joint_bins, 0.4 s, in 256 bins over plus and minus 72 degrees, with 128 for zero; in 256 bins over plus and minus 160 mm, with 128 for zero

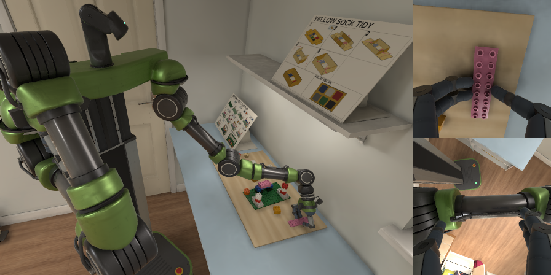R joints 3 79 131 2 110 -2, 249 -232 1394, 0 0 -100, 100 0 0, 126, tips 0 -75 146, 12 74 147, -12 74 147. L joints 33 37 53 38 -76 107, 639 508 790, 0 0 -100, 82 -57 0, 27, tips 0 23 130, 12 -22 131, -12 -22 131. Torso joints 595. Base. Camera 726 -324 1699, -54 65 -54, 76 65 2

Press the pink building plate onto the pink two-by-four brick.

128 128 128 128 128 128 255 128 128 128 128 128 128 128 128 128 128 128 129 128 127 128 40 128 125 126 128 129 128 128 130 127 128 128 128 128
